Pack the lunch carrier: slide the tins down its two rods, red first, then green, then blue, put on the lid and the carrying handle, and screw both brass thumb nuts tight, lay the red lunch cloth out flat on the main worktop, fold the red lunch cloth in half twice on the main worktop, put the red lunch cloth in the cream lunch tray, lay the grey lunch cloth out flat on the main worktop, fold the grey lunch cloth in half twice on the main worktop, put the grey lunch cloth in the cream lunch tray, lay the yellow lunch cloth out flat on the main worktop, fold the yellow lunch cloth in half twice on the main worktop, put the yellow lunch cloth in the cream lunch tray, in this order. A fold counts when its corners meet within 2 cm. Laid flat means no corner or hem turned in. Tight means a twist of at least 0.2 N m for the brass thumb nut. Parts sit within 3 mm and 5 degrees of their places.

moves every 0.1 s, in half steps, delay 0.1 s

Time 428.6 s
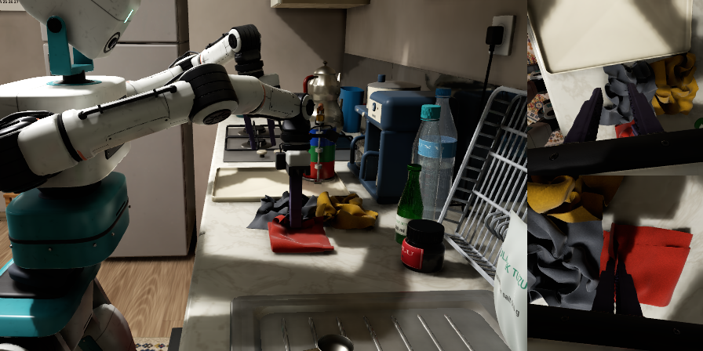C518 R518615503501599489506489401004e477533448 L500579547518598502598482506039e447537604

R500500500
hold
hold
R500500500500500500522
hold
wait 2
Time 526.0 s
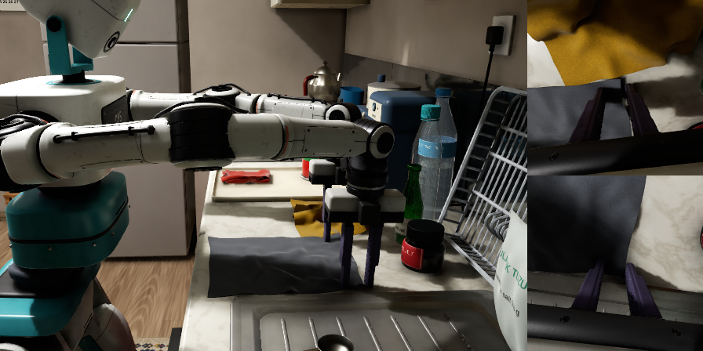C518 R542618442497600500600503506033e480542404 L540618490498599489600503506032e476551534

R500504500
R501506498
hold
R500506500
hold
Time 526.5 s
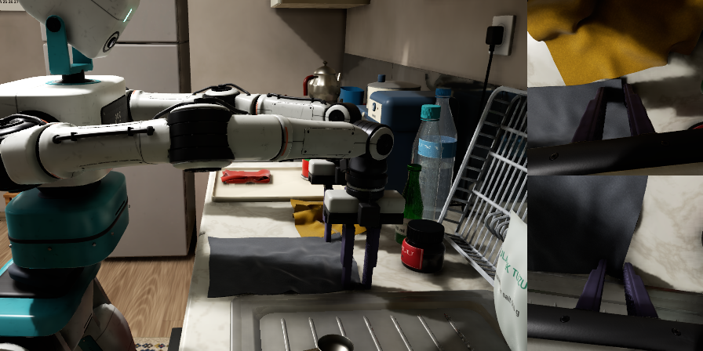C518 R542618442497600500600503506027e480542404 L540618490498599489600503506027e476551534

R502508501500500500495 L503510500500500500494
hold
R503508500500500500495 L503510500500500500496
hold
R503508500500500500495 L503510500500500500494
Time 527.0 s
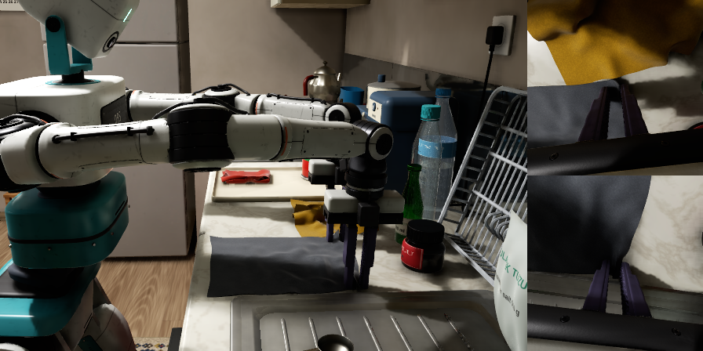C518 R542618442497600499600503506017e480542404 L540618490498599489600503506018e476551533

hold
L503512500
hold
hold
R502508501501500498496 L503512500500500500496
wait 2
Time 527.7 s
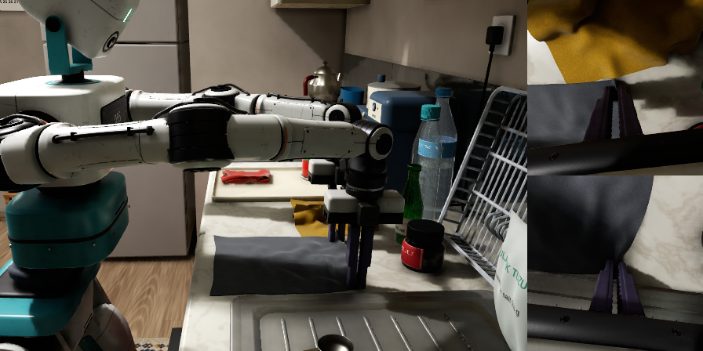C518 R542618442498600500600502506007e480542404 L540618490498599489600503506010e476551533

hold
R503508500499500502495 L503512500500500500495
L503512500500500500495
hold
hold
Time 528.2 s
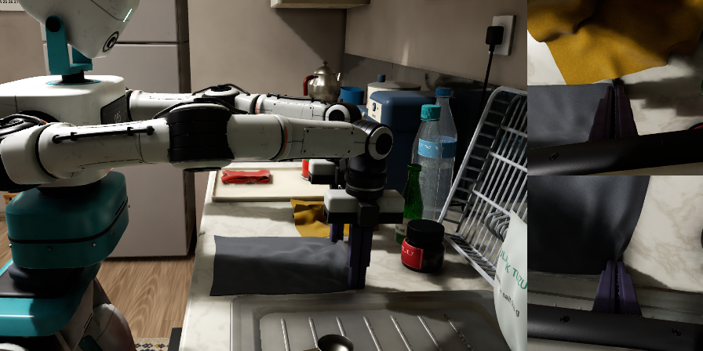C518 R542618442498600499600502506003e480542404 L540618490498599489600503506003e476551533

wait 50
R500500500 L501504498
R500492500501500498500 L500496500501500498500
R498480499 L497484500
R496468499501500498500 L494472501500500497500
R492466501501500496500 L492468501501500496500
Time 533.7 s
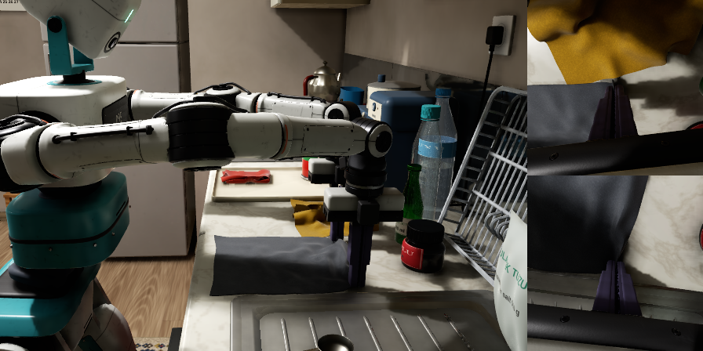C518 R542616442498600500600502506003e479541403 L540617490499599490600502506003e476550535

R490470500501500496500 L489470501503500497500
R486470499501498496500 L484470500503500497500
R483470499501500496500 L482470500502500494500
R480472499501500496500 L480472499502500494500
R478476498500500497500 L478474498503500497500
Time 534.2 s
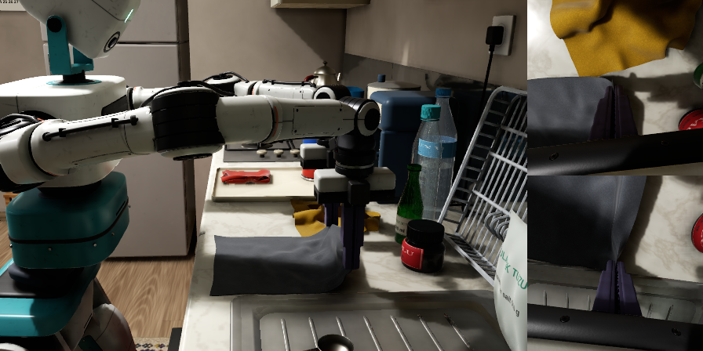C518 R539607442503600501600497506003e476535397 L537608490503600492600497506003e476545544

R480478496500500497500 L477478500503500497500
R478480498500500497500 L476480501503500497500
R476480498501500496500 L474480500504500498500e493480518
R473482499 L473482499504500498500e494476513
R471482497500500497500 L471482497504500498500
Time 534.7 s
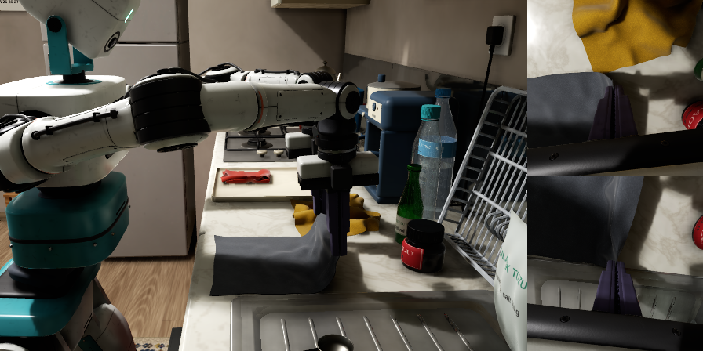C518 R533601441507600501600493506003e472531391 L530602490507600495600493506003e475539550

R471484497500500497500 L470484502504500498500
R470486499500500497500 L469486500503500497500
R468488498500500497500 L467490499503500497500
R470492496500500497500 L469492500504500498500
R471494497501500498500 L467494499504500498500
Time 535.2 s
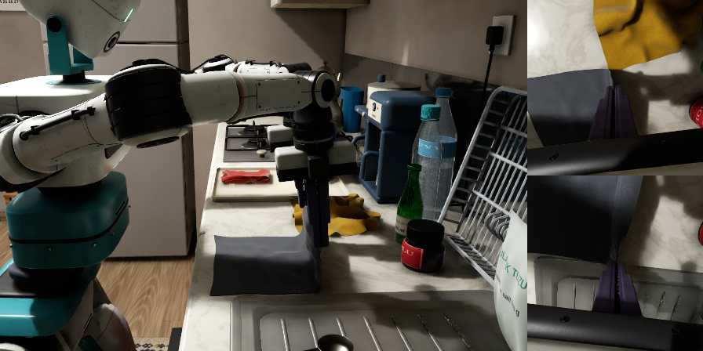C518 R525597440510599500599490506003e467528384 L522598490511599498599489506003e474535554

R468496498501500498500 L468494498
R468496498e481490482 L467494499501500498500
R468496498500500497500 L466496501
R466496498 L467498499501500498500
R467498496 L467498499501500498500e494486511
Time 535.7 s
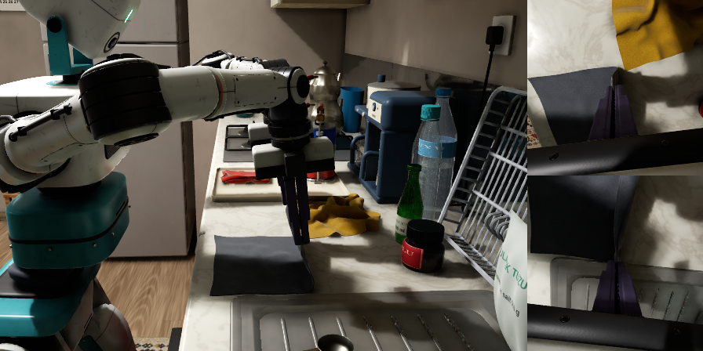C518 R516596440513599501599487506003e462526379 L513596490513599500599487506003e473533558

R468500498500500500500 L466498498501500498500
R468500498500500497500 L466500498501500498500
R468502498 L467502499
R470506496501500498500 L467506499501500498500
R470508496 L468508498
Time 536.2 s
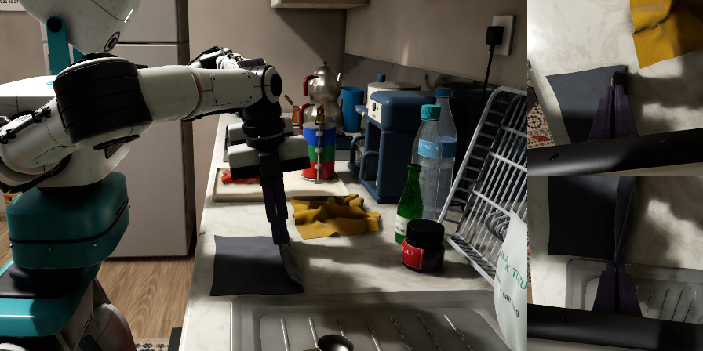C518 R507595439515599501599485506003e458526374 L504596489515599501599485506003e472530561

R470508496500500497500 L468510498
R470510499 L467510499498500499500
R470512499 L467512499500500497500
R471514497500500500500 L470514499
R473516496 L471516497
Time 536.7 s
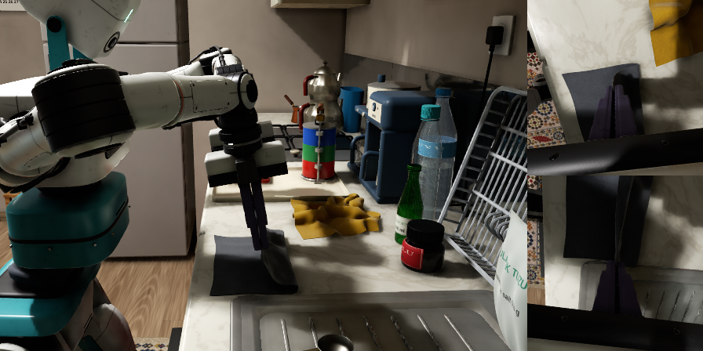C518 R499598438517599501598483506003e454528370 L495598489517598501598483506003e471530562

R471518497500500500500 L470518499e498496499
R473520499 L472520500
R474520497e492500494 L474520500
R478518498 L480518499
R486512499 L486514499
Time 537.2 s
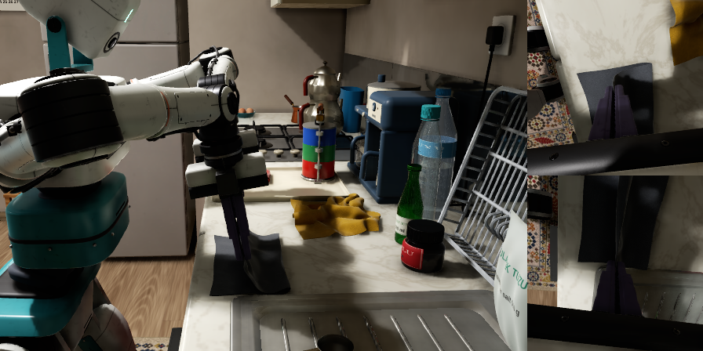C518 R491603438517599501598483506003e452529367 L487603488517598501598483506003e471530562

R493508499 L493508499
hold
hold
hold
R497504500 L497502500
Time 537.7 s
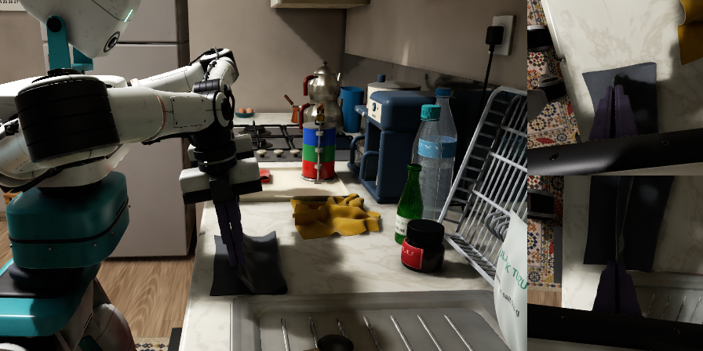C518 R489605438517599501598483506003e452530367 L485605488517599501598483506003e471531562

R496508499500500497500 L494506501
R491514498 L490512502
R488516498 L489516504
R489518501 L490516502
R489520501 L490516502
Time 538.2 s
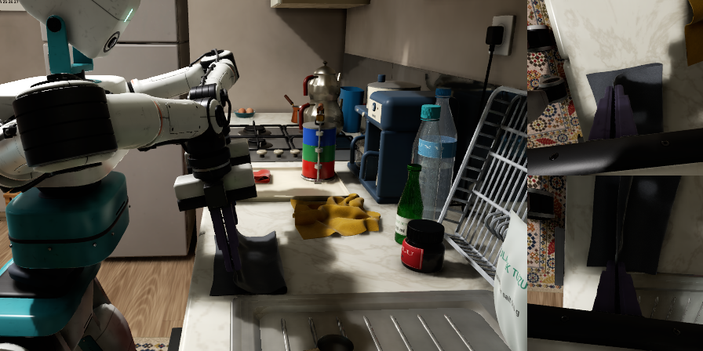C518 R487608438518598502598482506003e451531366 L483608488517599501598483506003e472532562

R488520498 L490518502
R490518497 L490520502
R491518498 L490520502501500498500
R490518500 L492518504
R493516499 L493514502
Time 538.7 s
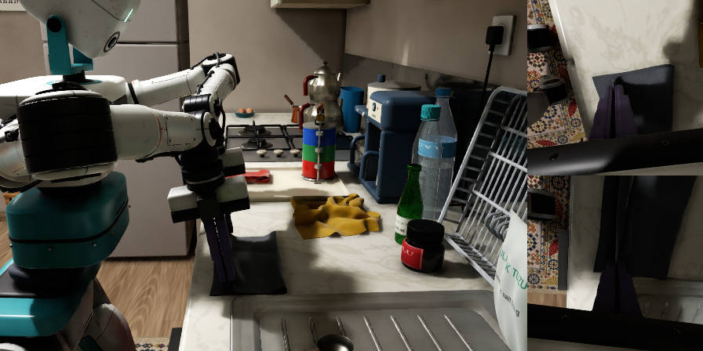C518 R484613438518598502598482506003e452533366 L481613489518598501598482506003e472534562

R496512499 L496510502
L499506502
R500502497
hold
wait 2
R501500498497500500530 L499500502500500500530
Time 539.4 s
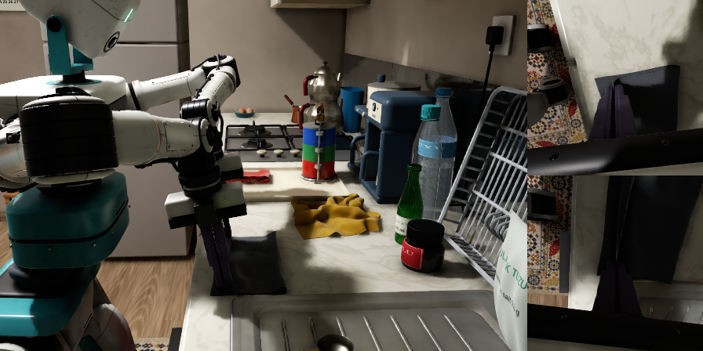C518 R483615438518598502598482506003e452534365 L480615489518598501598482506003e473535562

hold
hold
hold
hold
hold
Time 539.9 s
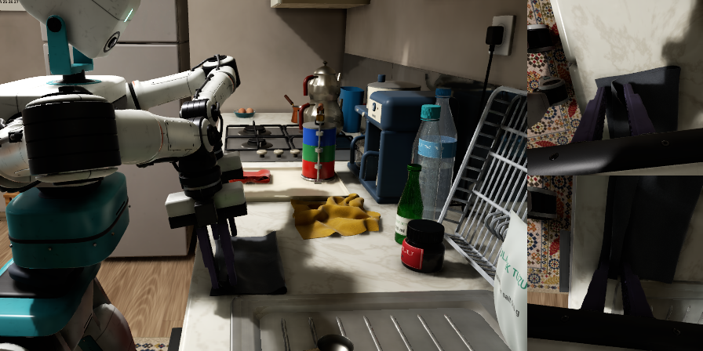C518 R484615438518598501598482506030e452534366 L480615489518598501598482506033e473535562

hold
hold
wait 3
R497494500 L498494499
R496484499 L497486500
R496474499 L496476499
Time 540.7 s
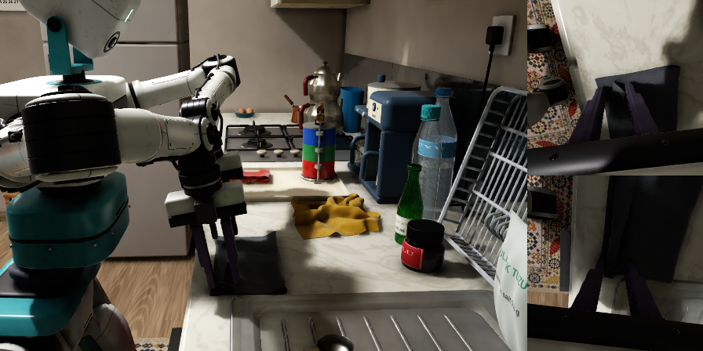C518 R483614438518598500598482506033e452533366 L479614489518598501598482506033e473535562

R496466502 L497466500
R497464500 L499462502500500503500
R501464498500502503503e490482500 L500466500499498504503
R505466494499500507500 L504470501501498506500
R509466492498500509506 L510470500499500507506
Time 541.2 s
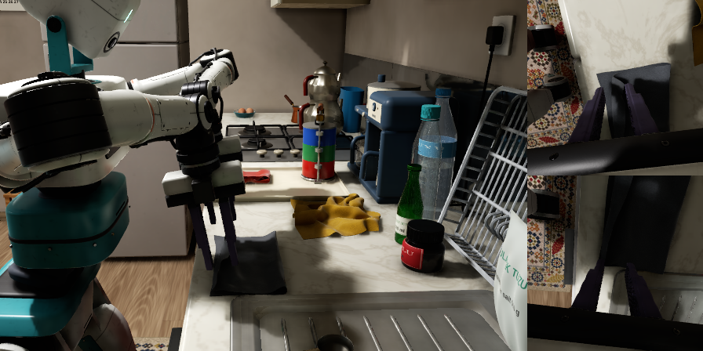C518 R483605437517599501598483506033e450530365 L479605489516599501599484506033e471531563

R516468490501500508500 L516472500499500507500
R520470488501500508503 L520476504499500507500
R524472483499500507500 L524478502499500507500
R528474481499500507500 L529480503501500508503e498494499
R527478483498500506500 L529484503499500507500
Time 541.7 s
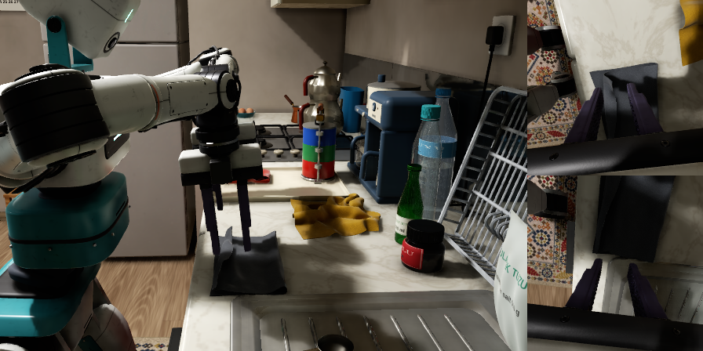C518 R488597434509600501599491506041e449528365 L484598489509600500599491506042e471530564

R523484485499500504500 L523488503499500504500
R515490491 L513494503
hold
hold
hold
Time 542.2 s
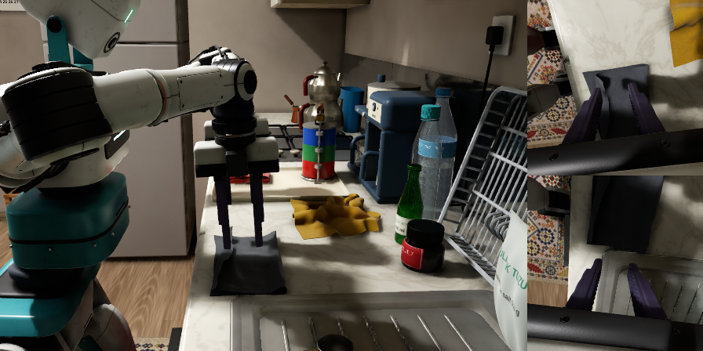C518 R492593431506600501600494506041e450528366 L488596490506600500600494506042e471530564

R498506506499500502497 L503504497502500501497
R496512512499500502490 L502508494502500501489
R492518516500500503500 L503514493500500503500
R489522520500500503483 L505518491500500503481
R488526521500500503500 L503520490500500503500
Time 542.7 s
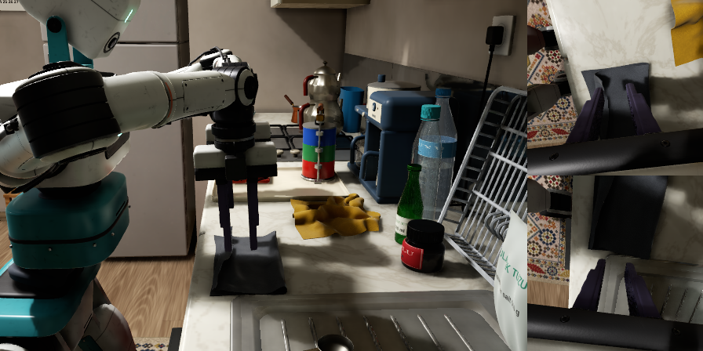C518 R491596434504600500600496506023e451528367 L489598489504600501600496506025e471531562

R488528518500500503492e513496513 L503522490500500503492
R490528515499500504500 L503522493
R491526514500500503494 L502524494497500503494
R490528512500500503500 L501524493497500503500
R490530510500500503500 L501526493500500503500
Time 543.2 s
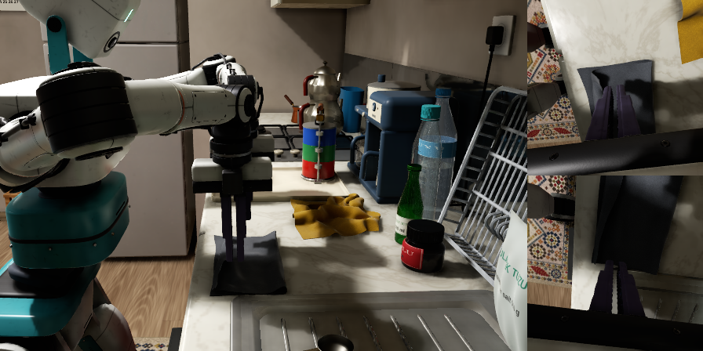C518 R488604438501600500600499506007e455528371 L490604486501600500600499506007e473535560

R491530505 L501528496
R493530505 L500530497
R493532505 L497530497
R492532504500500500503 L497530497500500500503
R494526501500500500503 L497526500500500500503
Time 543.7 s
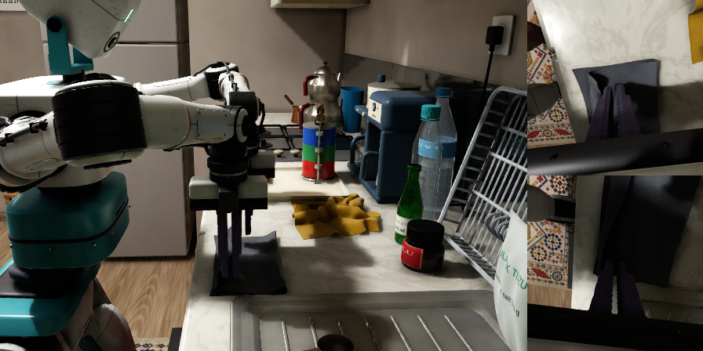C518 R486613440500600499600500506007e458531372 L490612485500600501600500506007e474539558

R497518500500500500503 L497520500500500500503e501506498
R499508502500500500503 Le500500500
R499502502500500500497 L500502500500500500497
R500500500
hold
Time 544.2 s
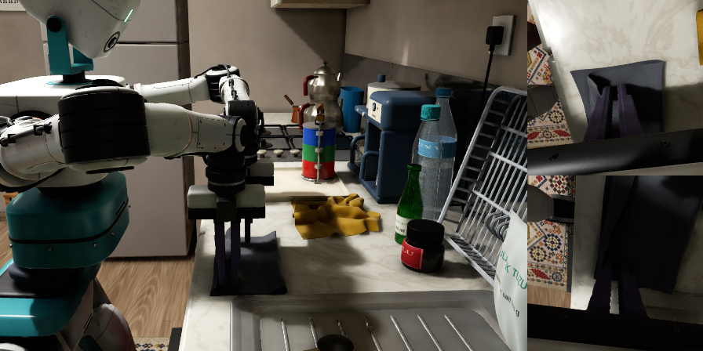C518 R485616440500600499600500506010e459533372 L489616485500600501600500506010e475541558

L500500500
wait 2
R497500500 L497498500
R496500499 L493498499
R493498499 L491496498
R490498500 L488496498
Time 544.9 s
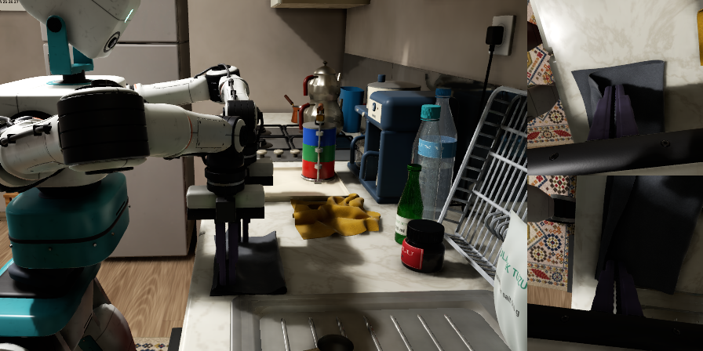C518 R484616440500600499600500506005e459533372 L488616485500600501600500506004e475541558

R490498500 L487496500
R490498500 L487496500
R490498500 L486496499
R490498500 L486498499
R490500500 L487498500
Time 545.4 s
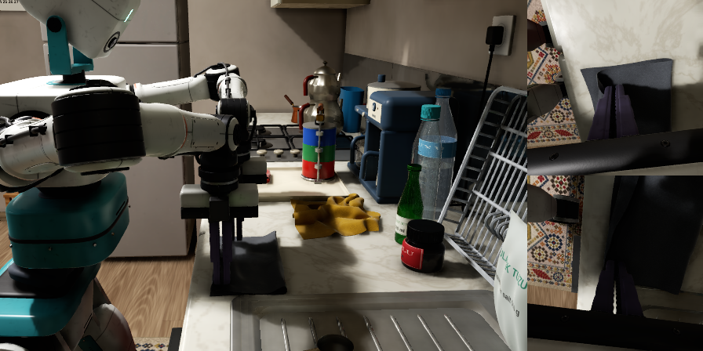C518 R482615440500600499600500506005e458533371 L485615485500600501600500506004e475540558

R490500500 L487498500497500500500
R493498499502500501500 L486498499
R493498499 L486500499
R491500498 L486500499
R490500500 L486500499
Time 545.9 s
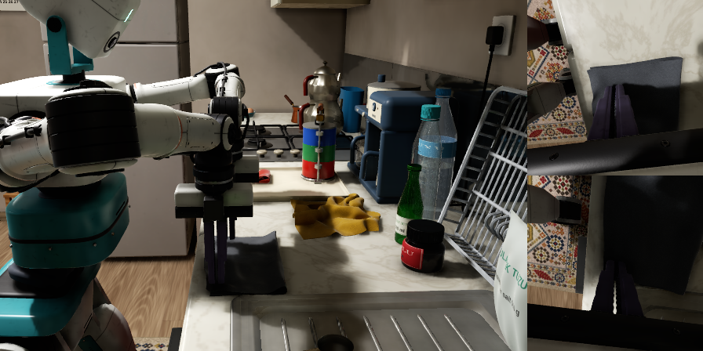C518 R479615440500600500600500506005e457533370 L481614485500600500600500506004e474540559

R492502501 L486502499e499494494
R493504499 L486504499e499494494
R493504499 L490506500
R497504500 L493508499
R499508502e502494504 L497510500
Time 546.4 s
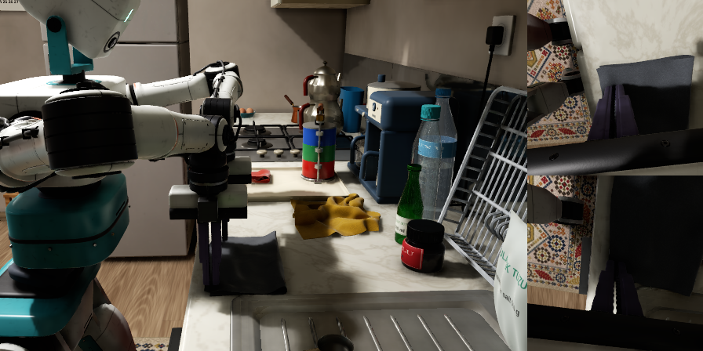C518 R477616440500600500600500506005e456533369 L478615484500600500600500506004e474539559

R500510500 L498512499
R500508500 L500512500
R500508500 L499510502
hold
hold
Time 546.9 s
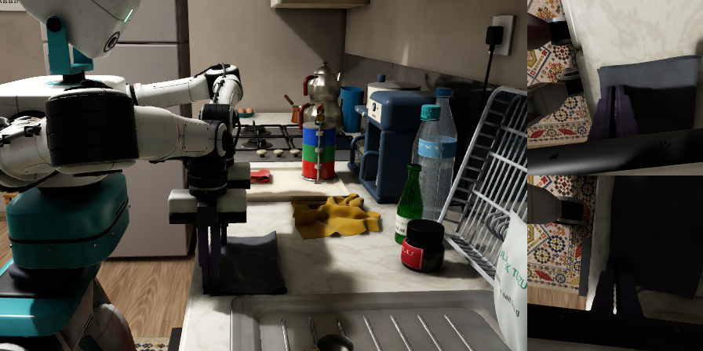C518 R477618440500600500600500506005e456533370 L477618484500600500600500506004e474540559

hold
R500492500500502500500 L502490501
R500480500 L500480503502498501504
R503470500500504500500 L499470504503494500500
R504464498500508500506 L497466503501492498507
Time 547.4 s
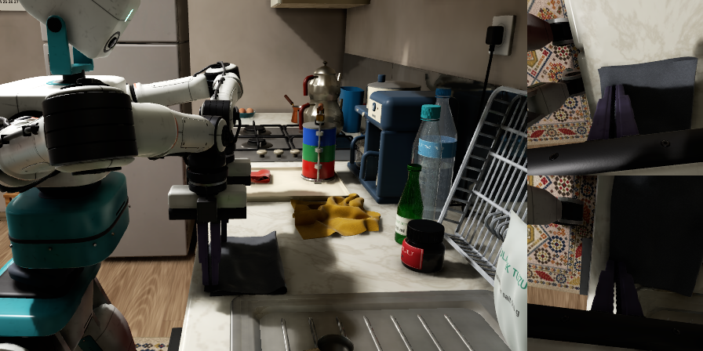C518 R477615440500600500600500505005e456532369 L477615485499600500600500507004e474539559

R506466499500516500500 L499468504498486499500
R506472502499522502511 L499474507498478499504
R509476505499526502500 L499478507500474497500
R515476504499526502504 L499480507500474497505
R515476504499526502500 L498482509500474500500e492480509
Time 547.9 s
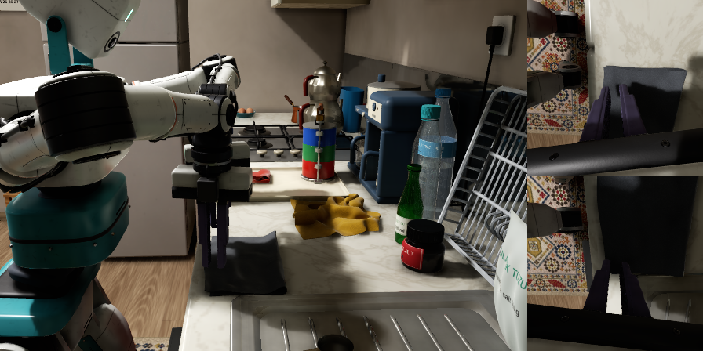C518 R479607440499600500599501486020e455529370 L477607486502600500597498525020e473535561

R518478507500526503505 L498482509500472500504
R522480508500526503500 L500484510500472497500
R525482510499526502504 L498486512500474497505
R527484511499526502500e511482522 L498488512500474497500
R528486513499526502505 L498490512498474499505
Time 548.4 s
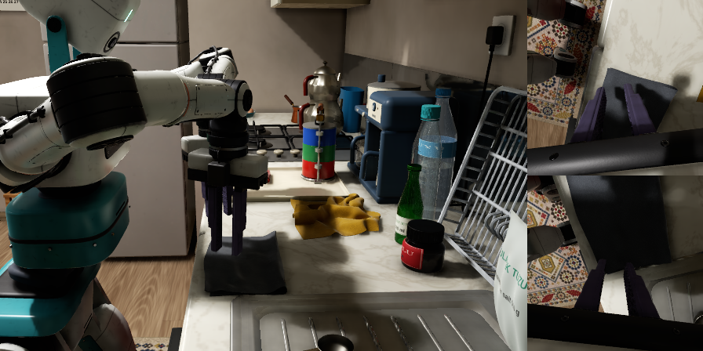C518 R485601442497600499592503462029e457526373 L476603489504600500587497549029e471530564

R533490514499526502500 L498492512498474499500
R533492514499526502500 L500494513500476497500
R528496513499522502500 L500498510501480498500
R521500509500516500500 L499498507500486500500
R510500503 L499500504500492500500
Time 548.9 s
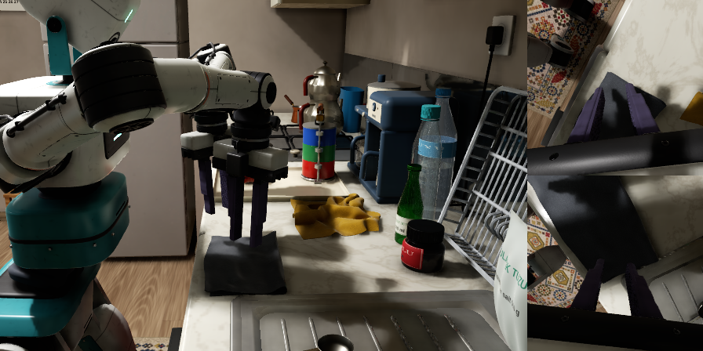C518 R493599446495600499581504442034e461523380 L476601492505600501574496567034e469528566

R503500500500502500503 L499500502500498500503
hold
hold
hold
hold
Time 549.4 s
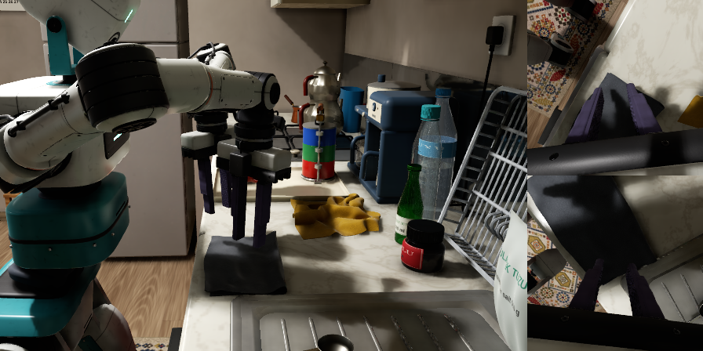C518 R494599446494600499580504440037e462523381 L476601493505600501573496568037e469528567

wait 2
R504500511500504500500 L500500500500494500500
R509500520500510500500 L500500500498488499500
R513500531497516500500 L503500500497482500500
R516500541496522502500 L503502500497478500500
R516502544497524500500 L500504500497476500500e497492500
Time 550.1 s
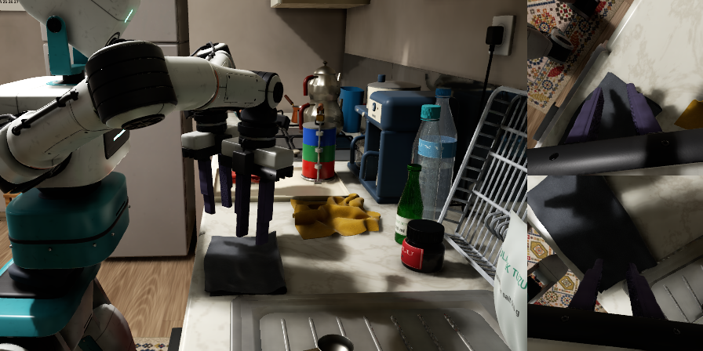C518 R495599450494600499576504435037e464522385 L476601493505600500567496574037e469527567

R516504541497524500500 L500504500497478500500
R514504540499524502500 L501502498498478499500
R513504541499524502500 L501504498498476499500
R511504540497522500500 L501506498497476500500
R508506540497522500500e513492547 L500506500497476500500
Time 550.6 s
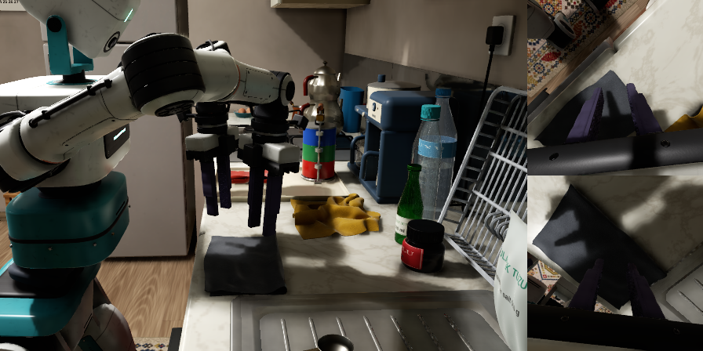C518 R499600462492600498558503419037e471521397 L476602492506600500549498587037e468526567

R508506540497524500500 L500506500496476499500
R508506540497524500500 L501506498496476499500
R507508539497524500500 L501508498497476500500
R507508539497524500500 L501510498497476500500
R505508538499522502500 L501508498497476500500
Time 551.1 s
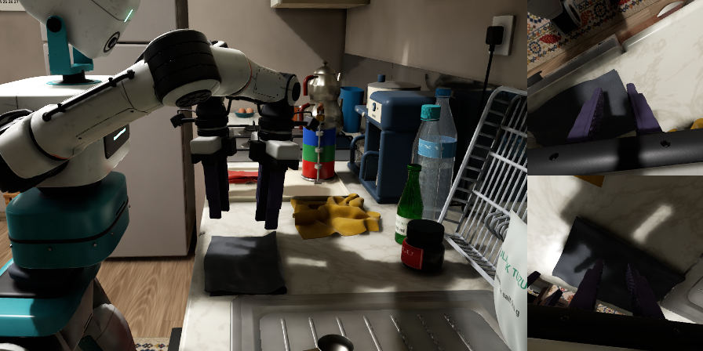C518 R502601473491599496539500408037e474520410 L477604492506600498527500596037e468526568

R505508538499522502500 L501508498497478500500
R504510539497522500500 L501508498498480499500
R501512540497520500500 L501510498498480499500e498494499
R499514543497516500500 L503512500497482500500e498496499
R498518544498514499500 L501514498497486500500
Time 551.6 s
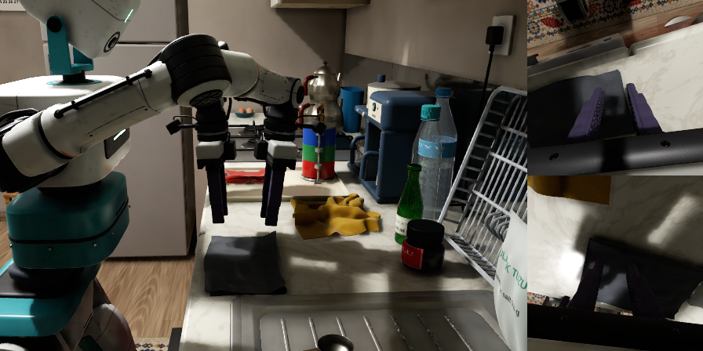C518 R503604484488599496519498402037e477521421 L477606492507600497506502600037e468526567

R497524539498514499500 L503518500497488500500
R496526527498512499500 L501522498497488500500
R497530516498508499500 L501526498499490502500
R501534506 L501528498500496500500
R500534500 L501526498
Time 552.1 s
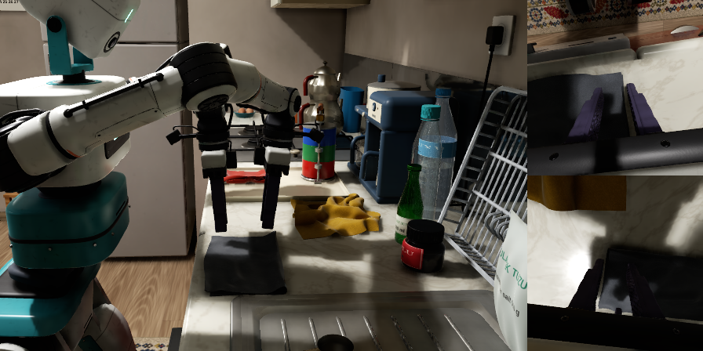C518 R502610493488599495507496400037e478525430 L477612491507600496494504600037e469528567

R500526500 L500522500
R500512500 L499512502
R500504500
L500500500
hold
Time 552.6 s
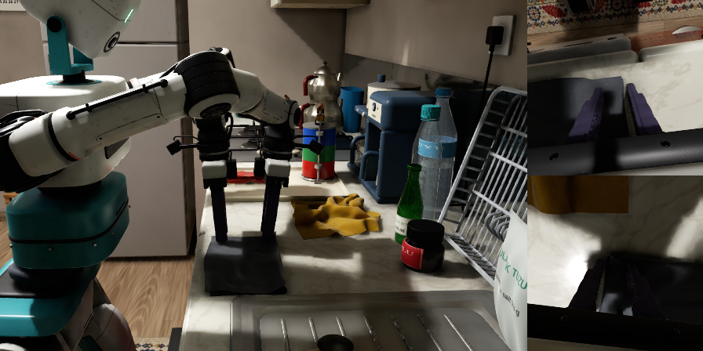C518 R502616493488599495507496400037e479527431 L477616491507600496494504600037e470531567

hold
R500502500 L500504500
R500504500 L500506500
R500504500 L500508500
R500504500 L500508500
R500504500 L501508498
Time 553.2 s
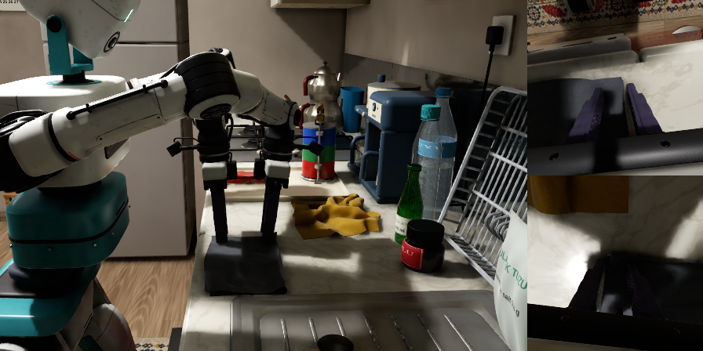C518 R502617493488599495507496400037e479528431 L478618491507600496494504600037e470531567

R500504500500502500494 L501508498500500500494
R500504500 L500508500
R500504500
R501504498
R501504498
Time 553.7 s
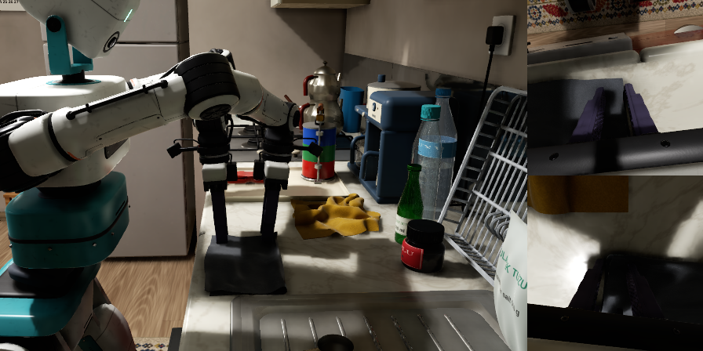C518 R502617493488599495506495400031e479528431 L478618491507600495494505600031e471532567

hold
R500502500
R500504500
hold
R500504500
R500506500
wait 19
L500510503
hold
R500508500 L500508503
hold
R500506500 L500508503502500501497
L500508503502500501509
